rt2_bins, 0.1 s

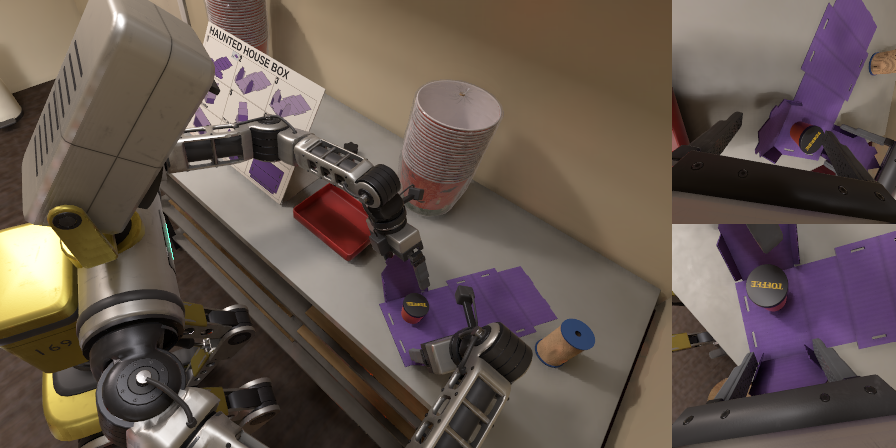R 499 -272 40, 5 37 -93, 99 -12 1, 77. L 519 -110 68, 26 -37 -89, 8 -91 40, 110. Base. Camera 187 -409 716, 30 55 -78, 91 -40 6

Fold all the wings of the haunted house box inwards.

0 128 128 128 129 128 128 82 128 128 128 129 124 124 0 128 128 128
